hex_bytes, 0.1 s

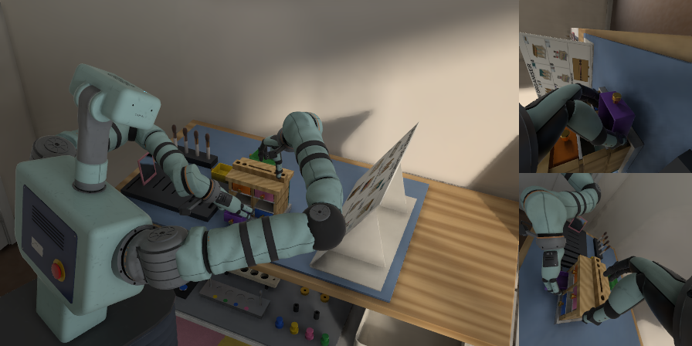R 43 788 1151, -5 100 8, -49 -9 87, 68, tips 13 -1 104, 18 79 105, 3 80 105. L -45 972 1184, 25 78 58, -91 -2 41, 57, tips 13 -4 105, 18 -74 105, 3 -74 106. Base. Camera 1799, 1 58 82, 100 -2 0

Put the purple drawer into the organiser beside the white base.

80080080080080080027E80080080080080080080080080080080080080080080031C8018338008017BE8008007D4800800800800
